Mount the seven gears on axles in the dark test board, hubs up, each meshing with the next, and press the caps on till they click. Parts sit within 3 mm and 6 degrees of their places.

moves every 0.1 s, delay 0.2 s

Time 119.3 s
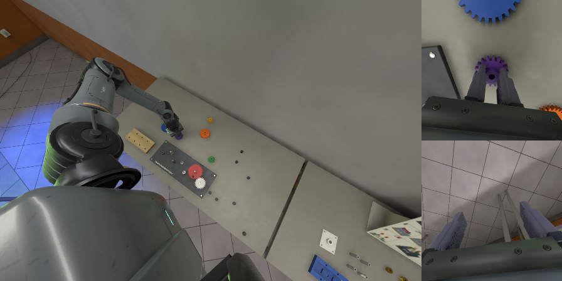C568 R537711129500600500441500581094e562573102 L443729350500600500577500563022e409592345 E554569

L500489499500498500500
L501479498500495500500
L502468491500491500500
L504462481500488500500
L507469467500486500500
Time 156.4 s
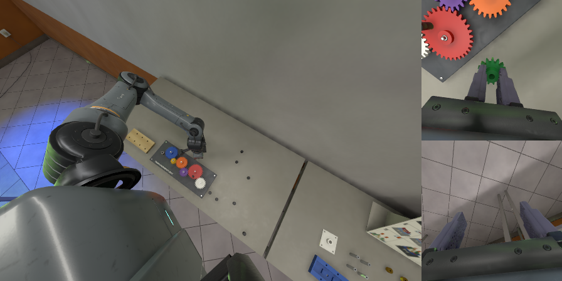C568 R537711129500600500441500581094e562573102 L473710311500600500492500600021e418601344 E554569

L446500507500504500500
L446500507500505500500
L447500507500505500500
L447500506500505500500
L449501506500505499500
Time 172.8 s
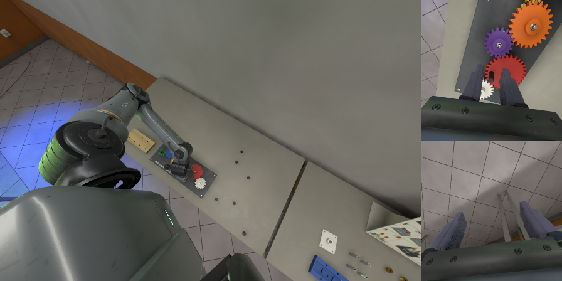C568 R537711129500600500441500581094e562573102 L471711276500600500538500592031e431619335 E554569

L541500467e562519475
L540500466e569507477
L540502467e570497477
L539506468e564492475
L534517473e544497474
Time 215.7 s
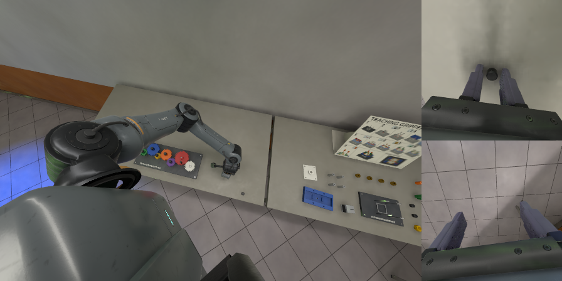C569 R533711127500600500441500581094e558573100 L521731285500600500538500592031e469623322 E554569

hold
hold
hold
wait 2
L500498500
L497490501
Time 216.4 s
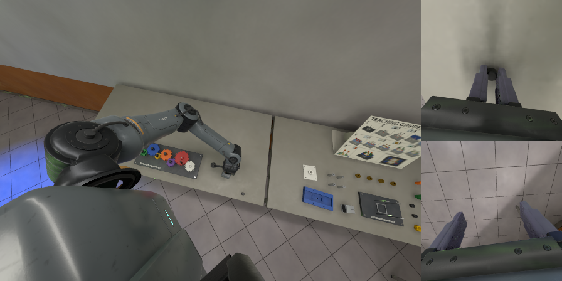C569 R533711127500600500441500581094e558573100 L521731284500600500538501592018e469623322 E554569

L492482503
L477480508
L461482512
L452486514500500500500e462487526
L450490515e460485524
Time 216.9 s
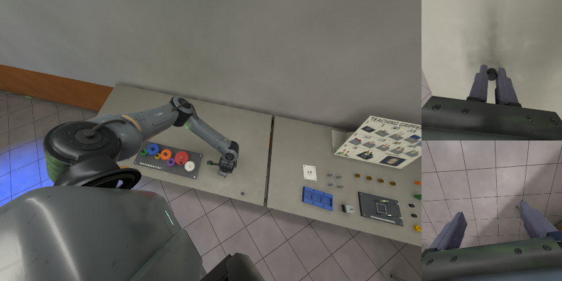C569 R533711127500600500441500581094e558573100 L508722288500600500538500592018e459619330 E554569

L451491515
L450492514
L450492515
L451492515
L450492515
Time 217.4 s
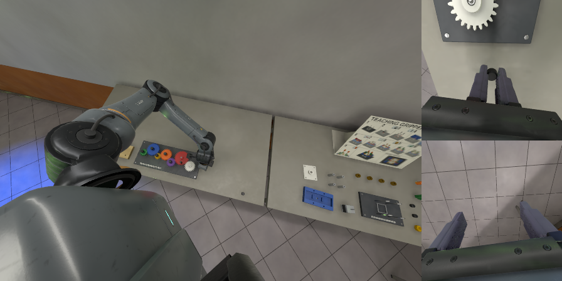C569 R533711127500600500441500581094e559573100 L483717296500600500538500592018e435610341 E554569

L451492515
L453493514
L458493513
L468495510
L479498506
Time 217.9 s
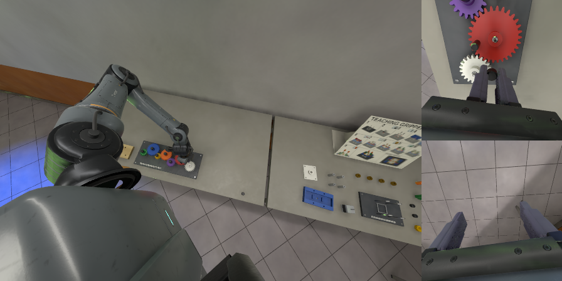C569 R533711127500600500441500581094e559573100 L457713304500600500538500592018e410596343 E554569

L490502502
L497504501e502499501
L500503501
hold
hold
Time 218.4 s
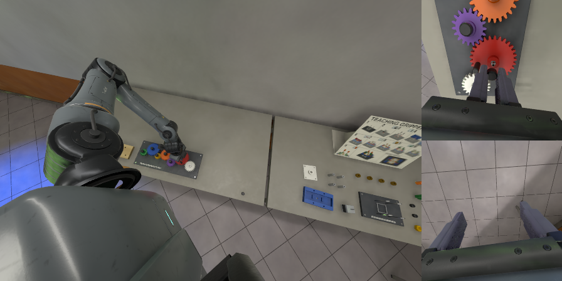C569 R533711127500600500441500581094e559573100 L451713305500600500538500592018e406593343 E554569

hold
L498501500
L496502501
L495502502
L495502502
L497503501
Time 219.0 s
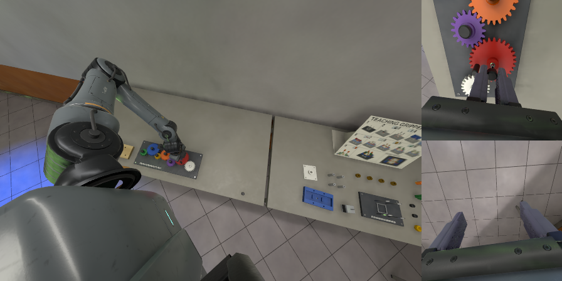C569 R533711127500600500441500581094e559573100 L450714306500600500538500592018e405592343 E554569

L499504500
L500505500
L500506500
L500505500
L501505500
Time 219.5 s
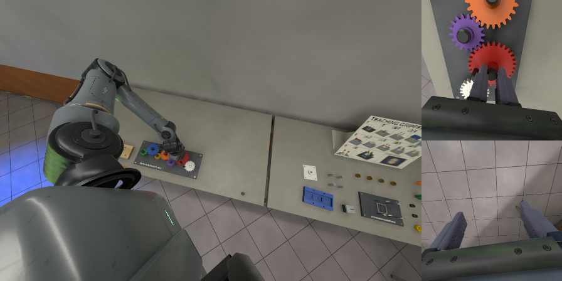C569 R533711127500600500441500581094e558573100 L449717306500600500538500592018e406593343 E554569

L500505500
L500505500
L500505500
L500507500
hold
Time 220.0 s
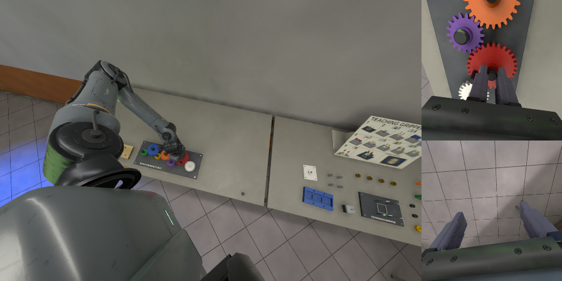C569 R533711127500600500441500581094e558573100 L449718306500600500538500592018e406595343 E554569

L500500499
hold
hold
hold
hold
hold
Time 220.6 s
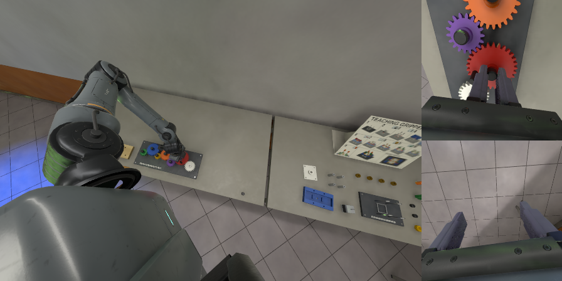C569 R533711127500600500441500581094e559573100 L449718306500600500538500592018e406595343 E554569

L500500500500500500513
hold
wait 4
L501499500
L502491499
L506482496
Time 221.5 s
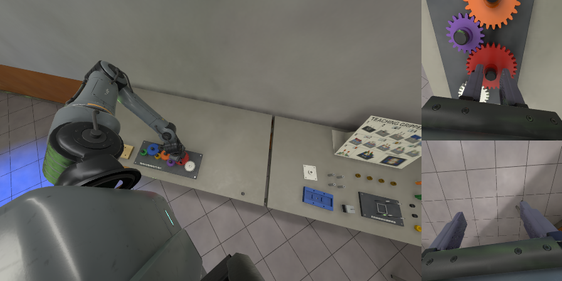C569 R533711127500600500441500581094e559573100 L449718306500600500538500592031e406595343 E554569

L520483489
L535488481
L543494476
L545498475e547527500
L545500475
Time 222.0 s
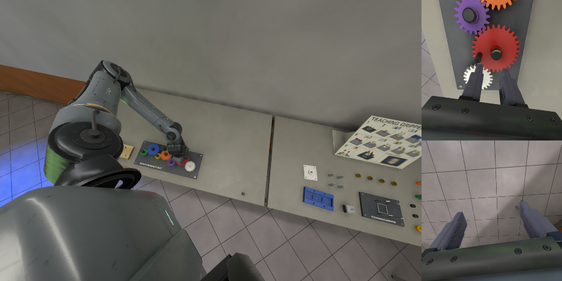C569 R533711127500600500441500581094e559573100 L463711298500600500538500592031e415599343 E554569

L546500475
L545500474
L545499475
L545499475e550516483
L545500475e549513481
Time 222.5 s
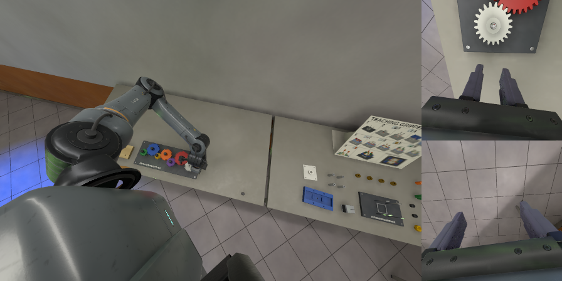C569 R533711127500600500441500581094e558573100 L485711286500600500538500592031e443613338 E554569

L544500475e546512478
L544500474e544510476
L545500474e542507473
L545500475e540504472
L544499475
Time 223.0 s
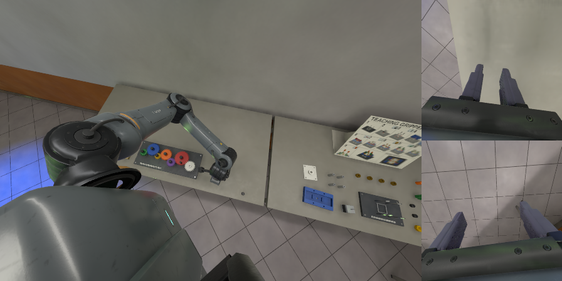C569 R533711127500600500441500581094e558573100 L511711272500600500538500592031e469619325 E554569

L545500475
L545503475
L543508476
L536518480
L527527484
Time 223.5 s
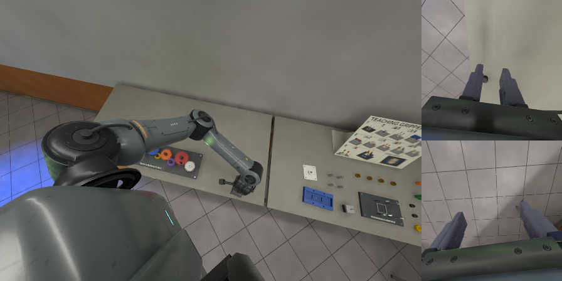C569 R533711127500600500441500581094e558573100 L536712258500600500538500592031e489620306 E554569

L514527491
L505521497
L500512501
L499504501
hold
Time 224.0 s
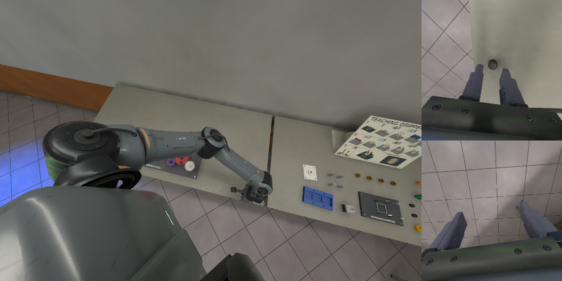C569 R533711127500600500441500581094e558573100 L546724252500600500538500592031e494622294 E554569

hold
L500508500
L500515501
L500515500
L500513500
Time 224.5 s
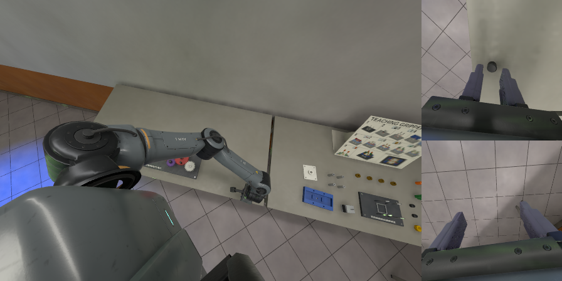C569 R533711127500600500441500581094e558573100 L546728252500600500538500592031e494623293 E554569

L500508500
L500503500
hold
L500500500500500500469
hold
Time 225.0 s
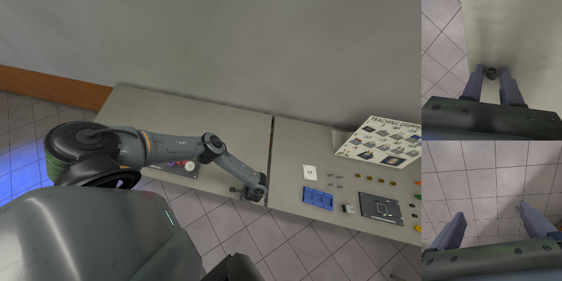C569 R533711127500600500441500581094e558573100 L546732253500600500538500592031e494624290 E554569

hold
hold
hold
hold
L499498501
L497491502
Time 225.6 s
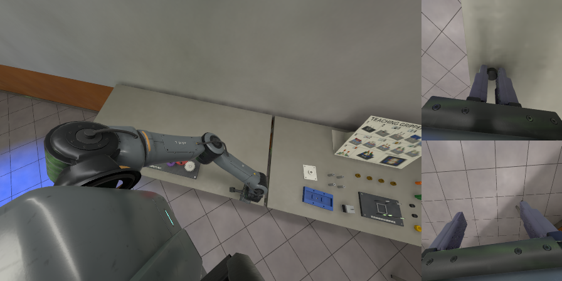C569 R533711127500600500441500581094e558573100 L546732252500600500538500592018e494624290 E554569

L493484504e498495517
L481481510
L467482516
L459487521
L456491522
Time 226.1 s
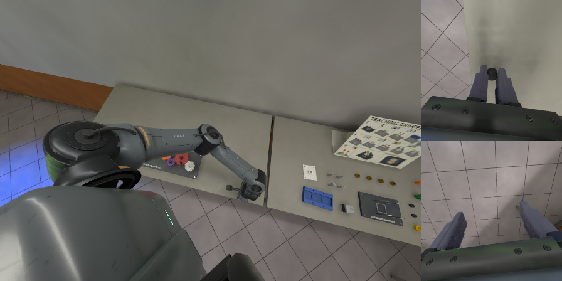C569 R533711127500600500441500581094e558573100 L537723257501600500538500592018e488623304 E554569

L456493521
L455494522e468496533
L455494522e467493531
L456494522e465492529
L456495522
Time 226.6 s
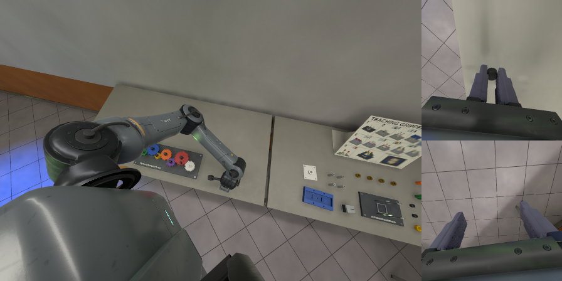C569 R533711127500600500441500581094e559573100 L510718270500600500538500592018e469622323 E554569

L456495522
L455494522
L456494522
L456494522
L457494521e458478517
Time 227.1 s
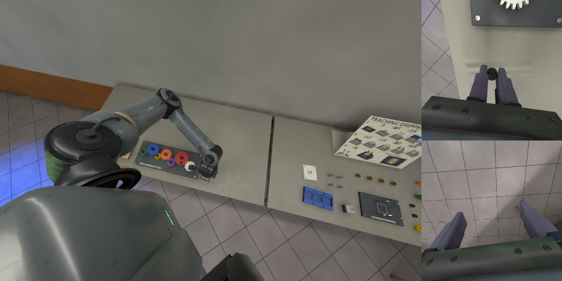C569 R533711127500600500441500581094e559573100 L485715282500600500538500592018e446615337 E554569

L459494520
L464495518
L473497513
L483499508
L493502504
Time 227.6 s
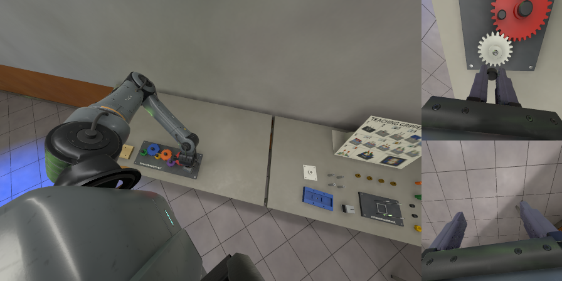C569 R533711127500600500441500581094e558573100 L467713291500600500538500592018e424604343 E554569

L498504502
L500503500
hold
hold
hold
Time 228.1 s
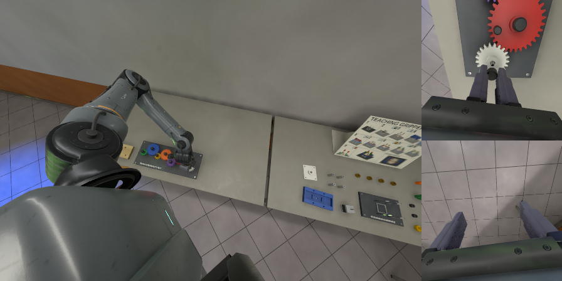C569 R533711127500600500441500581094e558573100 L465714292500600500538500592018e422604343 E554569

L499501501
L497501501
L495502502
L495502502
L497503501
L499504500
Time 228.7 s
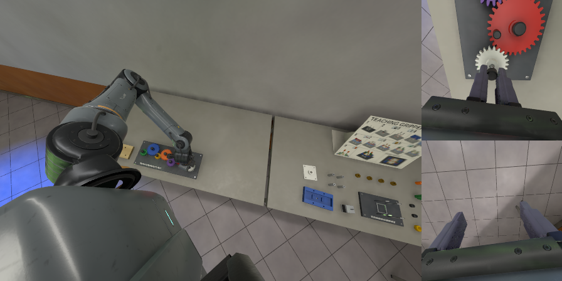C569 R533711127500600500441500581094e558573100 L463715293500600500538500592018e421603343 E554569

L501505500
L501505500
L500505500
L500505500
L500505500
